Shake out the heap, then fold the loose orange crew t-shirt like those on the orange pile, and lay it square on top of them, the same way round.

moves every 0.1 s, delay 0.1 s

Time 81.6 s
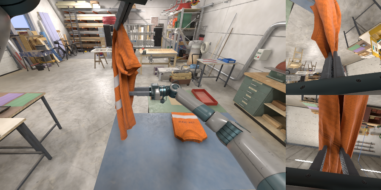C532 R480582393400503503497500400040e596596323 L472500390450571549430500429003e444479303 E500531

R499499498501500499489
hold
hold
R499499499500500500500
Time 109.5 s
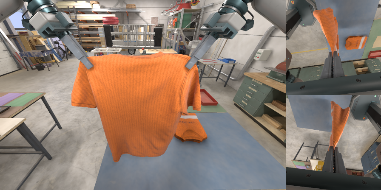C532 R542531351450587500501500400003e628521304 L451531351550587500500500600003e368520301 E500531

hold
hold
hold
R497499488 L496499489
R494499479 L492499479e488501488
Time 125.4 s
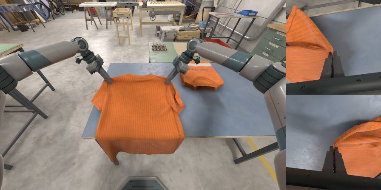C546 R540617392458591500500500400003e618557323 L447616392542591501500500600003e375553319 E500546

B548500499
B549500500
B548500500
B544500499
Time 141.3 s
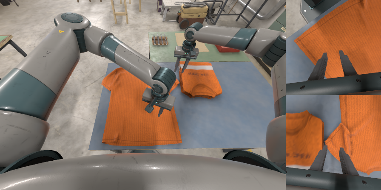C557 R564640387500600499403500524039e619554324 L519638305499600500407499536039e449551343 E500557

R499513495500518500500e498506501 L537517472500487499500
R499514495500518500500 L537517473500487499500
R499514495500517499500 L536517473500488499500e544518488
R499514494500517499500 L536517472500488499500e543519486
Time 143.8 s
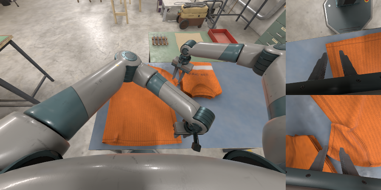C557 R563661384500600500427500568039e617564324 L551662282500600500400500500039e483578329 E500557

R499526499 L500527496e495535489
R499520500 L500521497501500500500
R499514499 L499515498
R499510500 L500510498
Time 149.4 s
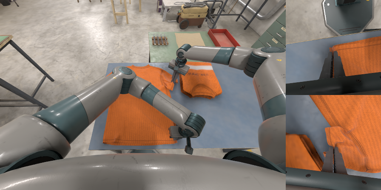C557 R560663386500600500422500562004e613566327 L547668281500600500400500500005e477590327 E500557

hold
R498497499500499500500
hold
hold
hold
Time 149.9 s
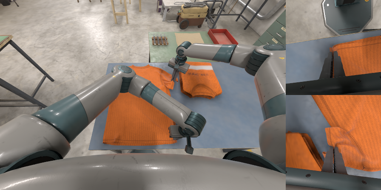C557 R559662386500600500421500561004e613565327 L547667281500600500400500500005e477589327 E500557

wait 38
R494495499501495498500 L496497499501500498500
R488490500501490496500 L493495499501500496500
R484487500502487494500 L490493499500500494500
R483487500502487494500 L490492499500500494500
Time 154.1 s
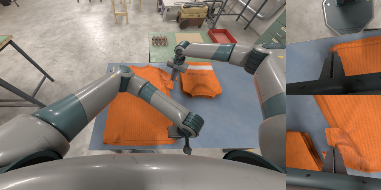C557 R556659387504600501415502553004e610563329 L545666281504600501400504500005e474589329 E500557

R483487500502487494500 L490492499500500494500
R484487500502486494500 L491493499500500494500
R485487500501486494500 L490493499500500493500
R483487500501487494500 L490493499500500493500
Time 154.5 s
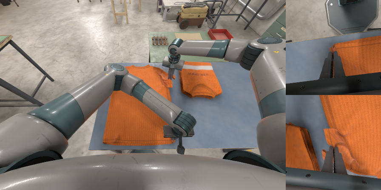C557 R550655387510599505408508538004e605561332 L542664281511599500401511500005e467590331 E500557

R480489500501487494500 L488494499500500494500e477498507
R477491499501487494500 L487495499500500494500
R476493498500487494500e472493512 L486496499500500494500
R475493498500487494500 L485496499500500494500
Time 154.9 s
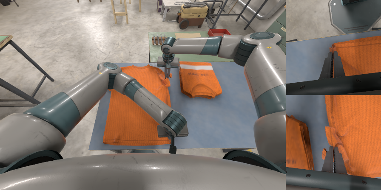C557 R543652387516598508404514523004e598558335 L538662281519598500402519500005e459590333 E500557

R475493499500487493500 L485496499500500494500
R475494499500487493500 L485495499500500494500
R475494499500487493500 L485496499500500494500
R474494499500487493500 L486496499500500493500
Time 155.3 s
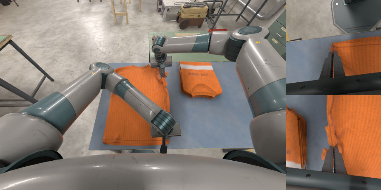C557 R535650387523597511403522508004e588556338 L533660281526597500403526500005e450591334 E500557

R475498498500487493500 L486499498500500493500
R475502498499487493500 L486501498500500493500
R475505498499487492500 L486503499500500493500e467505497
R475506499498486492500 L486503499500500493500
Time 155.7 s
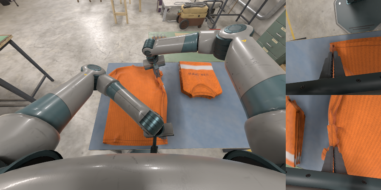C557 R526650387530595514405531492004e577556341 L528661281534594500406534500005e440594333 E500557

R475507499498486492500 L486503499500500493500
R475507498498486492500 L486504498500500493500
R475507498499487492500e460506502 L487504499500500493500
R476507499499487492500e459505501 L487504499500500493500
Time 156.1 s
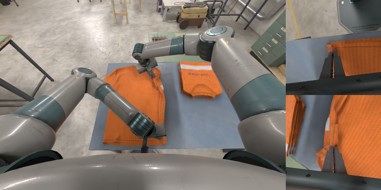C557 R517654387536592517411540476004e564558342 L524662281542591500409542500005e428597331 E500557

R478509499498488492500 L488505499500500494500
R481512499498489493500 L490506499500500494500
R483515498497490493500 L492507498500500494500
R484515499497490493500 L492508499500500494500
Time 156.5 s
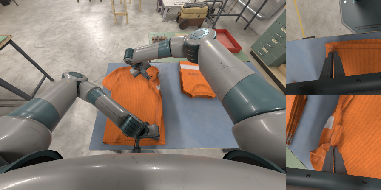C557 R510658387542588520420547463004e552561342 L520664281549587500413549500005e417600327 E500557

R484516498497490493500 L492508499500500495500
R484515499498490493500 L492508499500500495500
R484515499498491493500 L492508499501500494500e474503489
R485514499498491493500 L492507499501500494500e475502489
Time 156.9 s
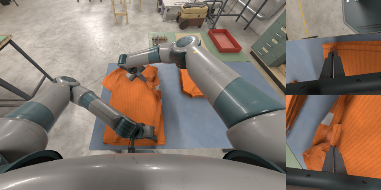C557 R504664387548585521429552452004e540567339 L517667281555584500416555500005e408603323 E500557

R489510499 Le482501492
L498502499
R500500499500499500500
hold
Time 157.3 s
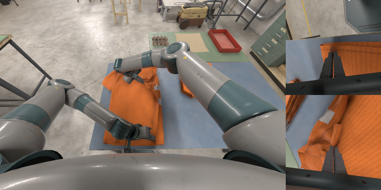C557 R501667387550584523434554447004e535570337 L516669281557582501418557500005e404604320 E500557

hold
hold
hold
R501499499
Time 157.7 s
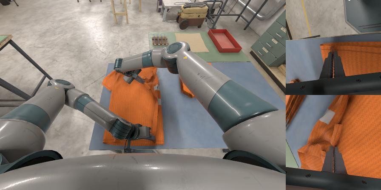C557 R501667387550584523434553447004e535570338 L516669281557582501418557500005e404604320 E500557

R502499499
hold
hold
hold
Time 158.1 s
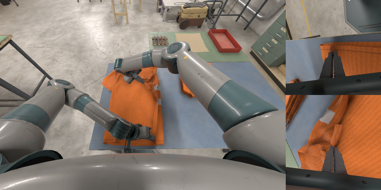C557 R502667387550584523434553447004e535570338 L516669281557582501418557500005e404604320 E500557

hold
hold
hold
hold
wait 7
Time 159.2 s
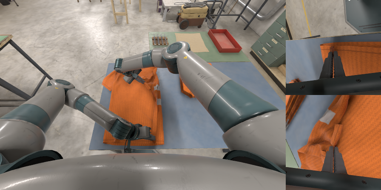C557 R502667387550584523434553447004e535570338 L516669281557582501418557500005e404604320 E500557

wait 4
R498500500499500500500 L500500499
R494501501498500500500 L499500498
R491502501497499500500 L498501498
R490502501 L497501498
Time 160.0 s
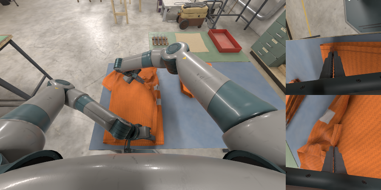C557 R500667387550584521434553447004e533571337 L515669281557582501418557500005e403604320 E500557

R490502501498499500500 L497501498
R491501501498500500500
L499500498
hold
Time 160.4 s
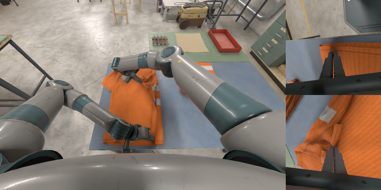C557 R497668388550585519434551445004e528573335 L514670281557582501418557500005e402604319 E500557

hold
R501499499
hold
hold
hold
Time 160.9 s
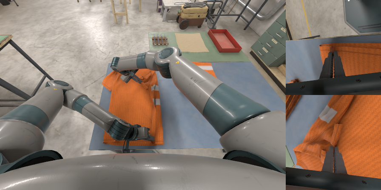C557 R496668388550585519434551445004e528573335 L514670281557582501418557500005e402604319 E500557

L502500499
hold
hold
hold
L501499500
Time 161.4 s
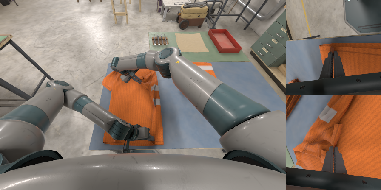C557 R496668388550585519434551445004e528573335 L514670281557582501418557500005e402604319 E500557

hold
hold
R501499499500502504510 L501500499500500504510
R500499499499503508508 L500500499500500507507
R501499500499504511500 L501499499500500510500
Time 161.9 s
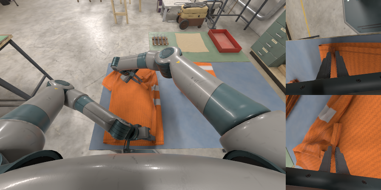C557 R496668388547587518431548446014e531573336 L515670281554584501416554500015e405603321 E500557

R501499499500504512504 L500499499500500511503
R500498499500505512500 L500499499500500511500e530488517
R500498498500505512507 L499499498500500511506
R499498499499505512500e521496506 L499499499500500511500
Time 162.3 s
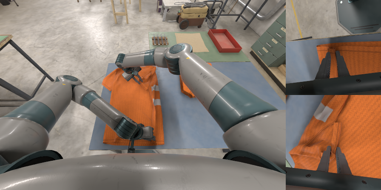C557 R496668388535593515422537450023e539571338 L514670281543590501410543500024e415600326 E500557

R499499499499504511500 L498499498500500511500
R494499497500503507500 L494499499500500509500
R489499494500501504500 L488499499500500507500
R485499493 L484499499500500506500
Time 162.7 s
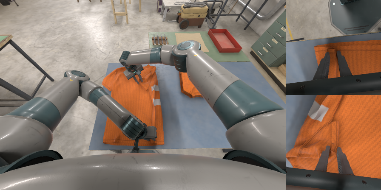C557 R493668388526596514417529453023e544570339 L512669281533595500405533500024e422598329 E500557

R484499493 L482499500500500506500e498489505
R484499494 L483499500500500506500e499488506
R484499494 L484500500500500506500
R485499493 L484500499500500506500
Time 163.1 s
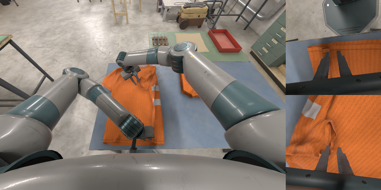C557 R488668386526596513417529453023e540571338 L506669281526597500403526500024e422595331 E500557

R485498493500501501503 L484498501500500506503
R490490492499502504500 L484492508500500507500
R496481491497504507505 L484486516500500508503
R501474491496506510500 L484481521500500509500
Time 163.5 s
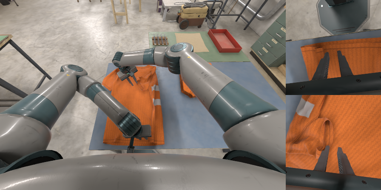C557 R484665383522597512415525454030e540570339 L500667284518598501402518500030e421590333 E500557

R501473491495506511504e528485507 L484480523500500509504e495461514
R501472491495506511500 L483479523500500509500
R501472490495506511503 L483479523500500508503
R501472490495506511500 L483479523500500509500
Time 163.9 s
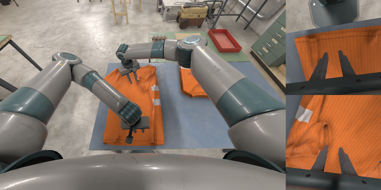C557 R484656380510599505409511460037e551564341 L493660292508600500400508500037e419577337 E500557

R503472489495507511500 L481479524500499508500
R515475483496508507500 L473481528500496506500
R529478475498510504500 L462483531500492503500
R539479470499511501500e550486499 L455485533500490501500e438469485
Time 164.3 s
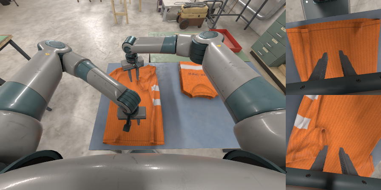C557 R488647375500600500405500469037e564561342 L484653302500600500400500495037e410566337 E500557

R542479469499511500500e549483497 L452485534500489500500
R543479469499511500500 L452485535500489500500
R543480469499511500500 L452485535500489501500
R544481468499511500500 L453485535500489501500
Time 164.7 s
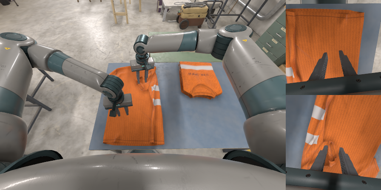C557 R503640364499600501402499482037e584555340 L467648315500600500402500482037e388556329 E500557

R544481468499511499500 L453486535500489501500
R544480469499511499500 L453485535501489500500
R541481470499511499500 L455486533501489500500
R528487479 L469490522
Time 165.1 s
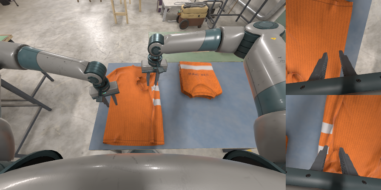C557 R518633353499600501400499496037e600551335 L450643328501600500405501469037e370549317 E500557

R515493489 L485495511
L497498503500499501500
hold
hold
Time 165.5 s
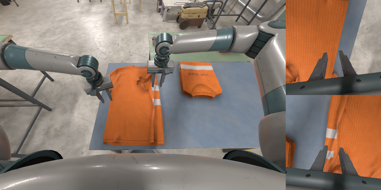C557 R522632351500600500400500499037e604550333 L446642331500600500406500465037e367548315 E500557

R502514499505501500491
R503528499510501500482e501513499
R504539500513500500500
R504541501514500501491
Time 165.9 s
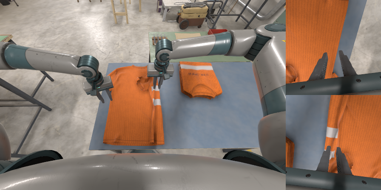C557 R522640351500600509400500499019e604553333 L446642331500600500406500465037e367548315 E500557

R505542501514500501500
R505541501514500501491
R504540500515500500500
R504538499514500500500e498532495
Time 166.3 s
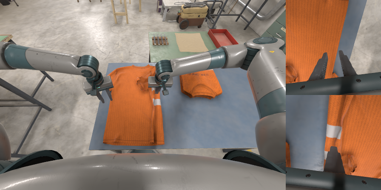C557 R524655352500597526400500499000e605565331 L446642331500600500406500465037e367548315 E500557

R502532498510500500500e497526496
R500524497
R499519495
R499517495
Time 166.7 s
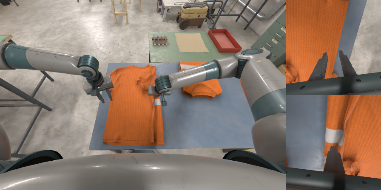C557 R524665351500594534400500499000e604573330 L446642331500600500406500465037e367548315 E500557

R499517494
R498515493
R497511488 L500499499
R495505484
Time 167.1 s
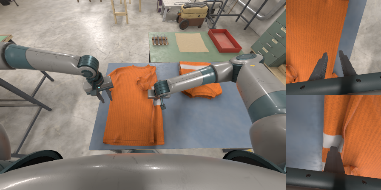C557 R523671349500594534400500499000e603578329 L446642331500600500406500465037e367548315 E500557

R493501481e492505502
R492499480
R492499480
R493499480
